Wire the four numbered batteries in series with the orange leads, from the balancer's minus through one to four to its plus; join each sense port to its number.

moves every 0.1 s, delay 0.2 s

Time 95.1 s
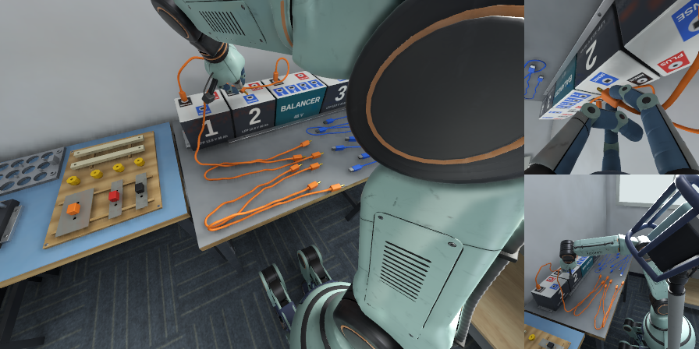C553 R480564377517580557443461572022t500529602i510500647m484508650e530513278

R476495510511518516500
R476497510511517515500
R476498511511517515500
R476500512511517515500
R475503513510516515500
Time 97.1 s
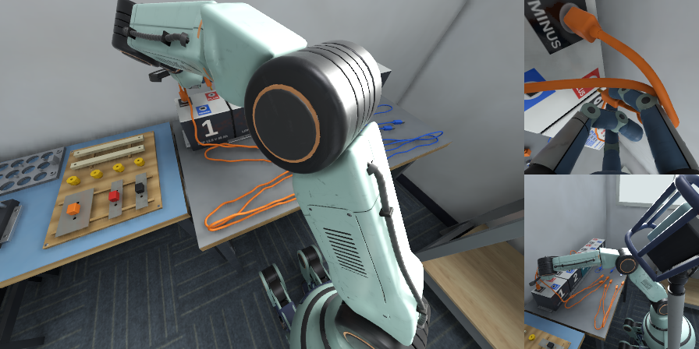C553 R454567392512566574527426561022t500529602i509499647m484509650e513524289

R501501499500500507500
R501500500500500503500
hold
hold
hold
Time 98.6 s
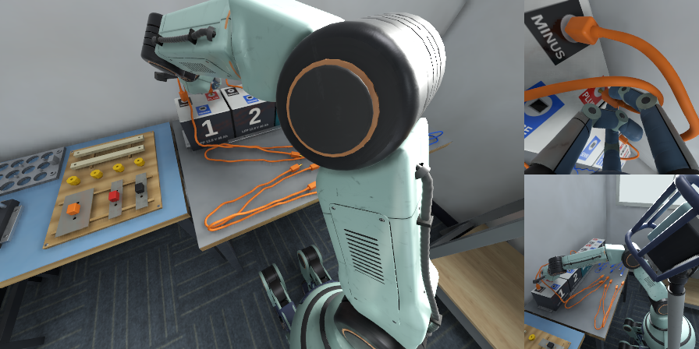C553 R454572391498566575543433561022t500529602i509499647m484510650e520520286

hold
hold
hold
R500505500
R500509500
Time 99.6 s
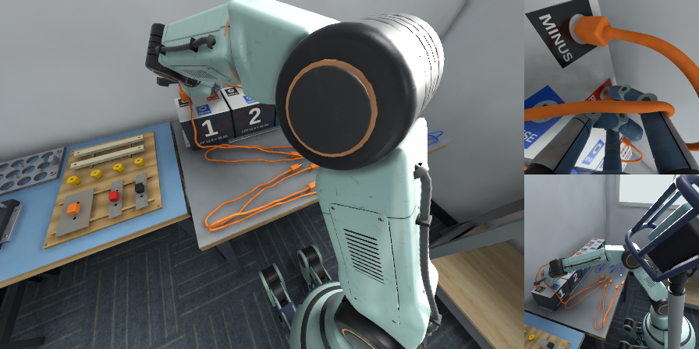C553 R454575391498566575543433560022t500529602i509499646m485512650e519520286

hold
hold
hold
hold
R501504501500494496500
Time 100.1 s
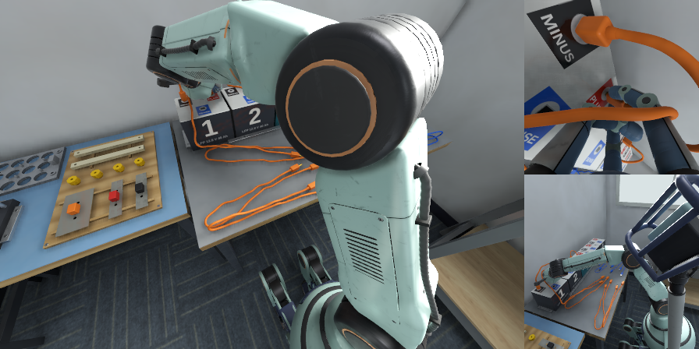C553 R454575391498566575543433560022t500529602i509499646m485512650e519520286

R502504501501488492500
R503504501501486491500
R503504501501486491500
R503504501502487491500
R503504501502486490500
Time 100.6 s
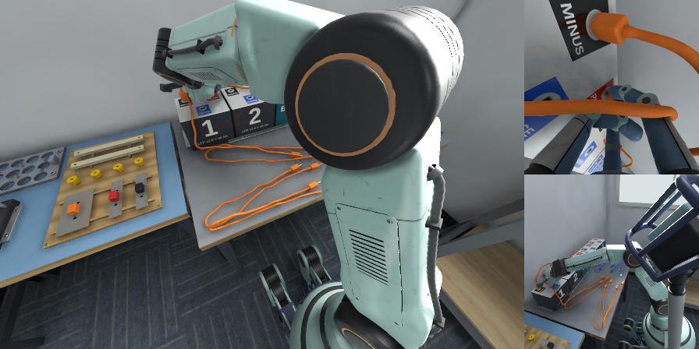C553 R455576391493565576527428564022t500529602i509499646m485511650e522519285

R503504502501486490500
R503503502501486490500
R504504502501486490500
R504504501501487491500
R503503502501492494500
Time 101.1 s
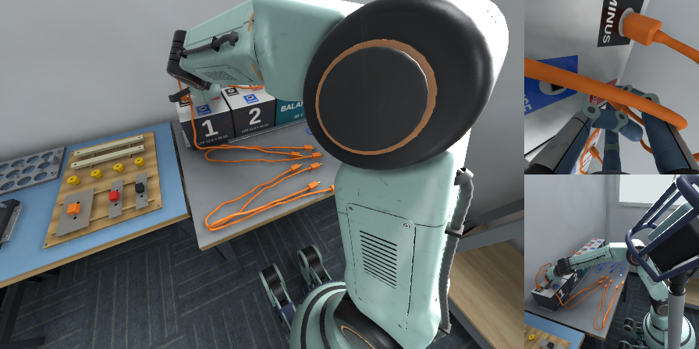C553 R455576391484564575498424565022t500529602i510501647m484509650e525516284

R502503502
Ri487499495
Rm511496496
Ri506504500m494504500
Ri509505499m489506500
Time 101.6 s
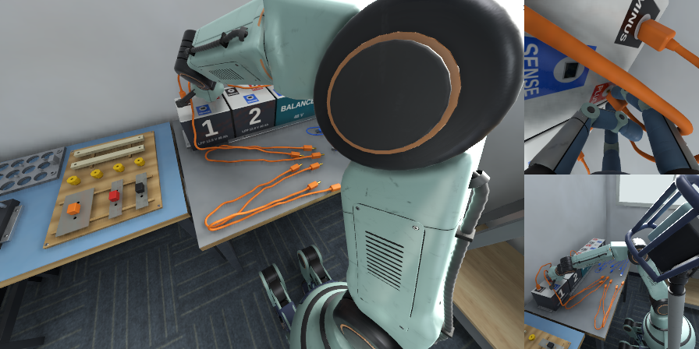C553 R456576391480564574483423562022t500528602i510502647m484509650e527516283

Ri509506499m489506499
R501501501500500500500i509506498m493503500
R500500500i510507500m501500500
Ri505505501m503499499
Ri502503501m503499498
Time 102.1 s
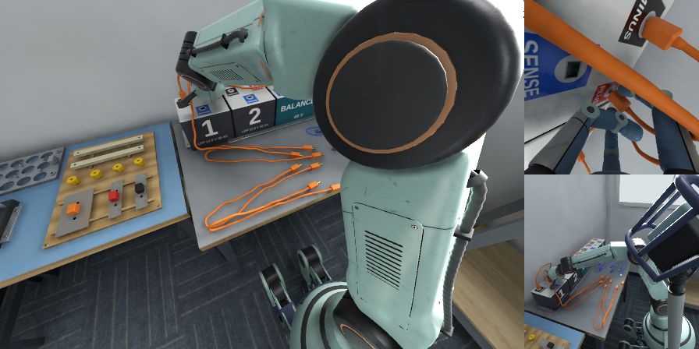C553 R456577391481564574483424562038t500529602i520508645m474514649e527516283

Ri499502501
hold
Rm500500499
Ri499500500
hold
hold
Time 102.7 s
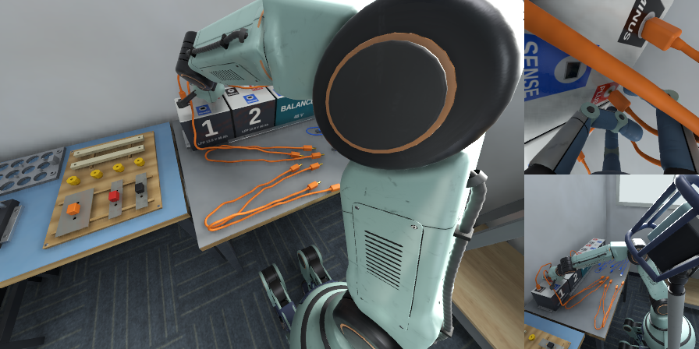C553 R456577391481564574483423562038t500529602i523513647m477513647e527516283

R500497501497501499500
R500494502493502499500
R499492503489503498500
R499490503487504497500
R498489503486504497500
R498489503486504498500
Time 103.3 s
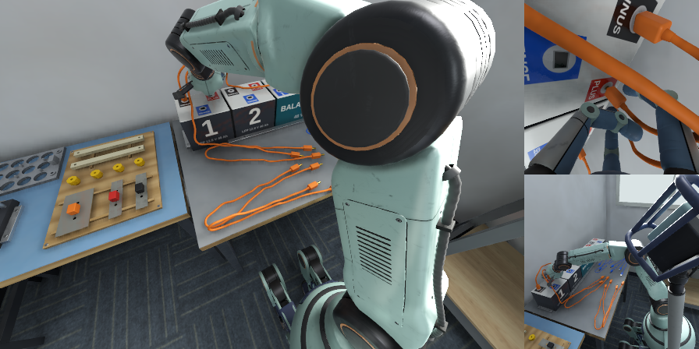C553 R456575392484572568484430570038t500529602i523513647m477513647e525518285

R499489503487504498500
R499489503487503498500
R499491502489503498500
R499494501492502498500
R499496500
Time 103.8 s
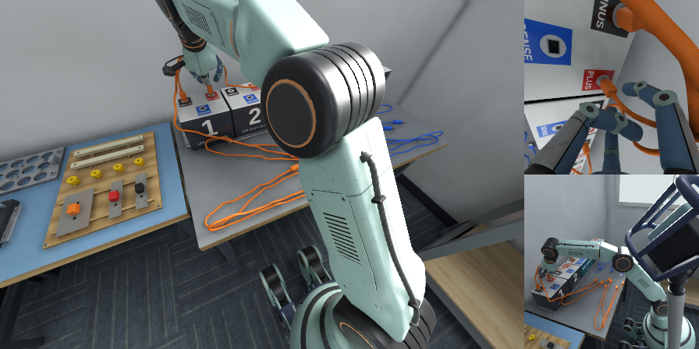C553 R456569393492588546486453587037t500529602i522512647m477513647e516528296

hold
hold
hold
hold
Ri496499500m503499500
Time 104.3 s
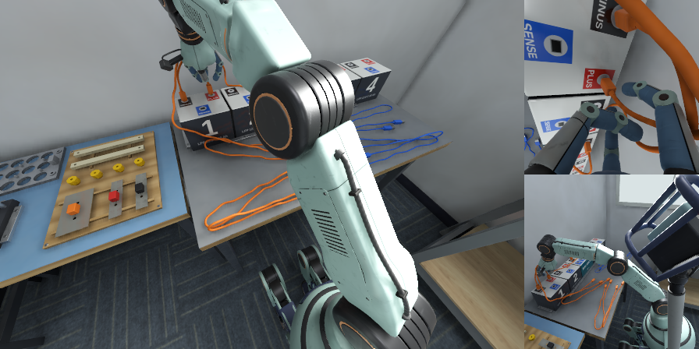C553 R456568393494591542486458590037t500529602i522512647m477513647e512533301

Ri487493500m513493501
Ri486493500
R500499500m513492499
hold
hold
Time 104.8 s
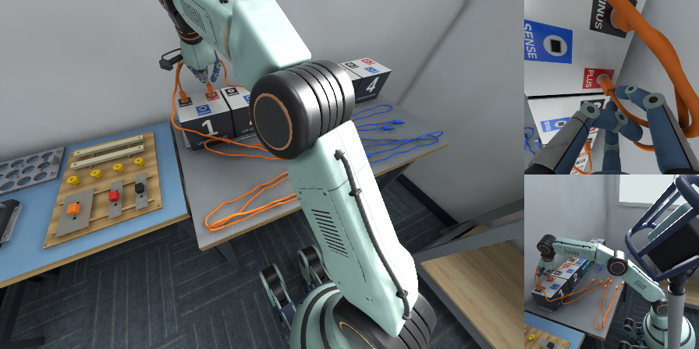C553 R456568393494591542487458590021t500529602i511506647m487508648e512533301

hold
hold
Ri497499499
Ri494499498
Ri492499498
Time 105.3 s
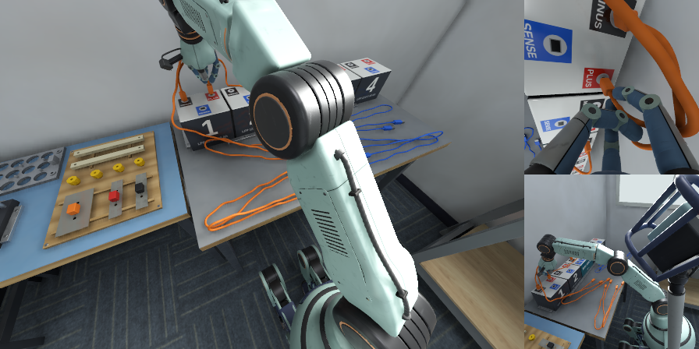C553 R456568393494591542487458590017t500528602i510504647m490505648e512533301

Ri491499497m503499499
R500501500i490499496
R500505500i489499495
R501510500m505498498
R500513500i489498494m509497497
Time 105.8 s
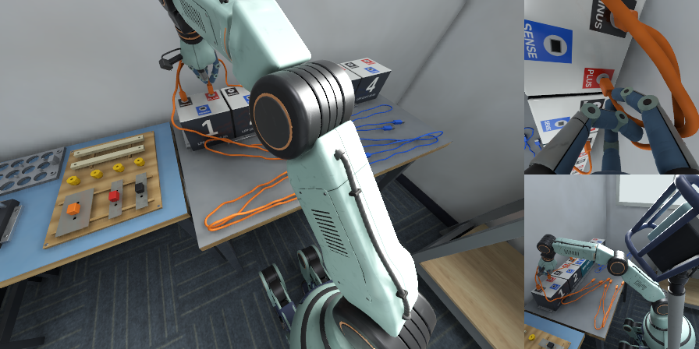C553 R456568393494591542487457590017t500529602i507504647m489505648e512533301

R500517501i490496494m513495495
R500520502i491494494m517492493
R501519502i490491494m519489490
R501519502i489489494m520486488
Ri486486494m520484487
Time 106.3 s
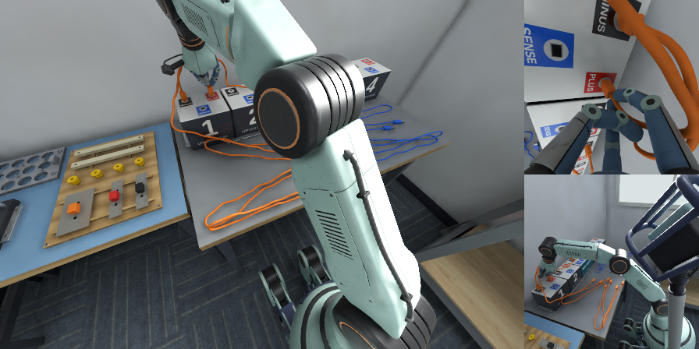C553 R455570393493590543487456589018t500529602i509507646m491508648e513531300

hold
hold
hold
R500514502
R500508502
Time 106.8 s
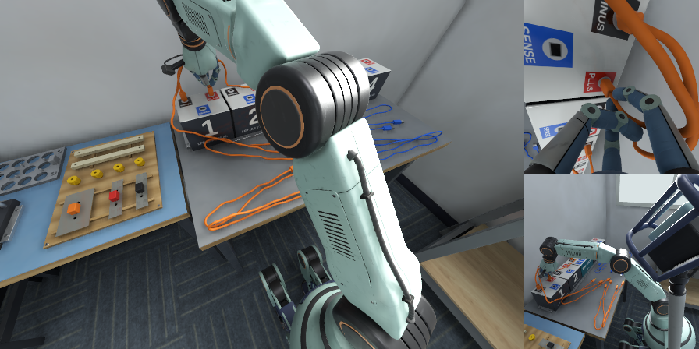C553 R455570393492589544487455588017t500529602i509505647m491506648e514530299

R500503501
R500499500
R500499499i496505498m503503497
Ri495509498m504506496
Ri493513496m504510496
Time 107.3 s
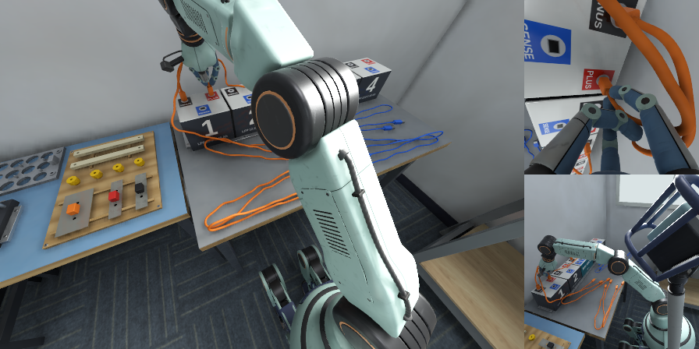C553 R456569393494590542487457589015t500528602i509500647m491501648e513533300

Ri492511496m508507494
Ri491507496m511502494
Ri490501498m506497499
Ri490496498m504495500
Ri506508498m492501500
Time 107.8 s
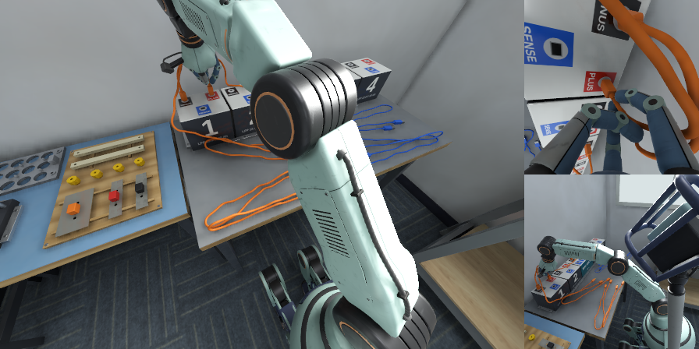C553 R456570392494591542486458590021t500529601i508509646m490510646e513533300

Ri509512498
hold
Ri509503500
Ri505496501
Ri503495501
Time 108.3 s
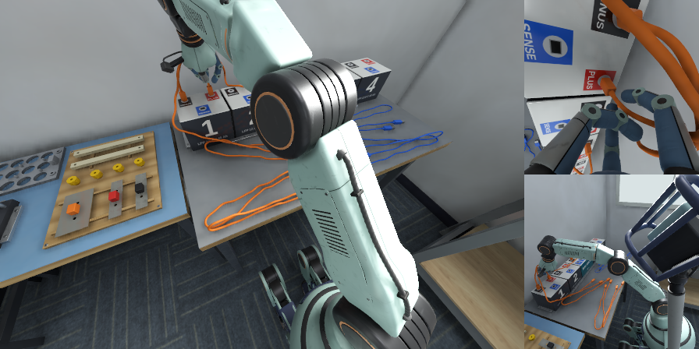C553 R456569393494591542487458590031t500528602i514517645m483510647e512533300

Ri501497501
Ri501499501
hold
Ri501500501
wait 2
R501486498
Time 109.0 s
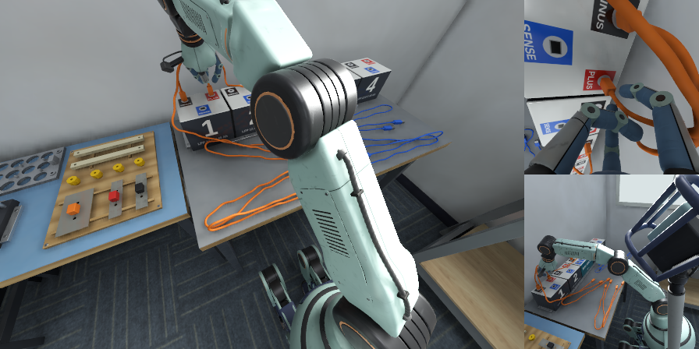C553 R456569393494591542487458590031t500529602i518510646m482511647e513533300

R503471495
R508460490
R514452485499500500500
R525460479495496497500
R531478478491492494500
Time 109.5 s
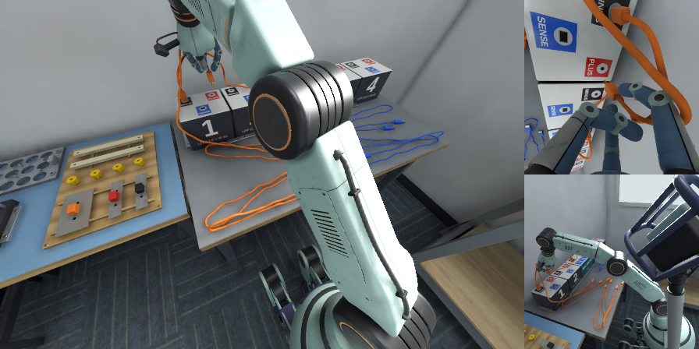C553 R458556390494591542486458590031t500529602i518509647m482511647e512534301

R536493478487488490500
R537506477484485488500
R536516479483484487500
R535520480483485487500
R532524482483485487500
